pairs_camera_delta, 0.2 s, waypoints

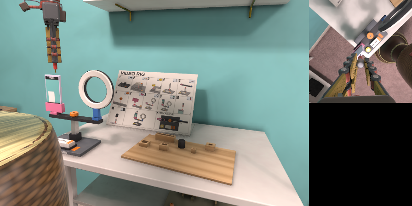R -368 -167 761, -2 98 22, 45 20 -87, 16. Camera 1142, 3 -98 -22

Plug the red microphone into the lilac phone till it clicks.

position x=+2 y=+7 z=+4 rotation rx=+0.0 ry=+0.8 rz=+0.2 grip=-8
